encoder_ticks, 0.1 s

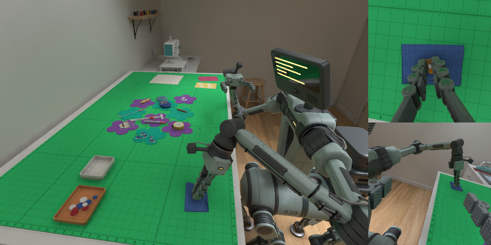R joints 41 34 3 128 -53 78 -19, 349 -73 1053, -15 99 -7, 99 15 3, 116. L joints 124 80 -101 116 -92 95 53, 498 401 889, 35 12 -93, 32 -95 0, 10. Torso joints 205. Camera 467 869 1406, 13 -86 -49, -99 -15 -1
2519,2431,2079,3500,1441,2939,1834,116,3461,2956,904,3370,997,3134,2655,10,205

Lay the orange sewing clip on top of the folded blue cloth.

2519,2432,2079,3500,1441,2939,1834,116,3461,2956,904,3370,996,3133,2655,22,205
